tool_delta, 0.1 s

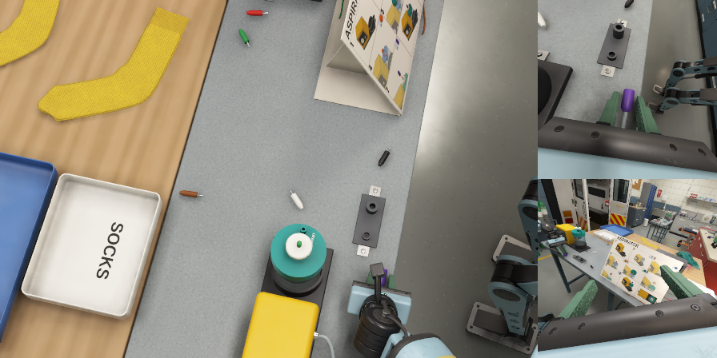R 572 1264 1024, -92 29 -26, -36 -39 85, 110. L 209 1622 423, 15 74 65, 98 0 -22, 28. Base. Camera 1638, -1 93 37, 100 1 0

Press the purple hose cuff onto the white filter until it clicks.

R500500500 L500500500500500500500 B500500500
